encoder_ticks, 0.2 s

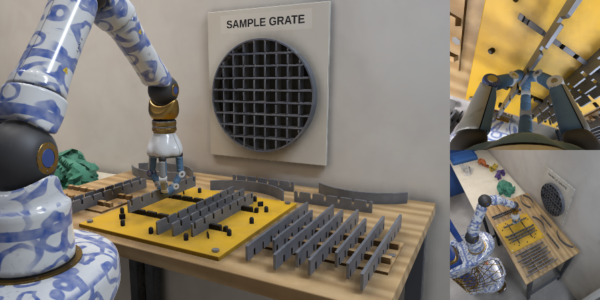R joints -15 29 -6 106 6 46 95, 503 86 55, 0 2 -100, 1 -100 -2, 0, tips 0 -10 146, 6 4 145, -4 4 145. Torso joints 518. Base. Camera -335 -613 354, 84 52 -18, 53 -85 -2
1874,2375,1975,3251,2117,2567,3130,0,0,-10,146,6,4,145,-4,4,145,518,0,0,2048

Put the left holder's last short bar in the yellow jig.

1863,2390,1970,3257,2113,2545,3146,35,0,17,126,-25,-14,114,26,-16,114,518,0,0,2048
